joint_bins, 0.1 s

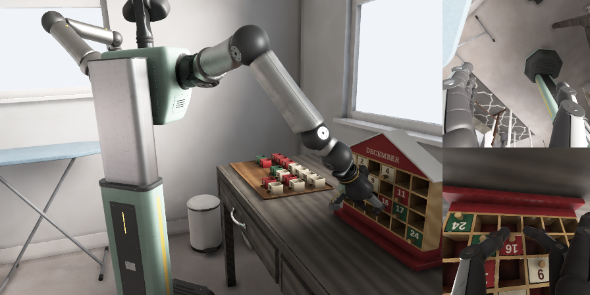R joints 71 137 -141 84 14 21 5, -31 -799 894, 48 -38 -79, 62 78 0, 20, tips 0 -19 145, 23 99 132, 0 18 146, -23 100 131. L joints 8 132 0 125 -70 39 -141, 362 425 1198, 0 0 -100, 0 -100 0, 126, tips 0 76 145, 23 -74 147, 0 -74 147, -23 -74 147. Torso joints 795. Base. Camera -940 -756 1303, 88 41 -24, 40 -91 -5

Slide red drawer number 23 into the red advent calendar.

128 127 128 127 128 128 128 39 128 128 128 128 128 128 128 128 128 128 128 128 127 128 129 128 128 128 129 255 128 128 128 128 128 128 128 128 128 128 128 128 128 128 128 128
